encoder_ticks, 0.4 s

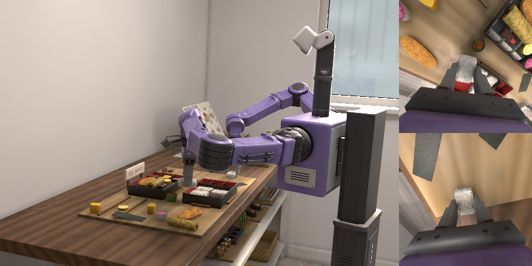R joints 122 36 51 109 88 77 -63, 472 -149 42, 0 0 -100, 99 17 0, 40. L joints 97 77 92 126 -49 -112 -56, 415 282 104, 6 -4 -100, 62 -78 7, 40. Torso joints 669. Base. Camera -484 1596 542, 54 -83 -17, -83 -55 4
3437,2459,2624,3283,3054,2929,1336,40,3148,2926,3091,3483,1494,774,1414,40,669,0,0,2048

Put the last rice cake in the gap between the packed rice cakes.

3437,2458,2624,3282,3054,2929,1337,39,3169,2908,3082,3641,1552,740,1329,39,669,0,0,2048
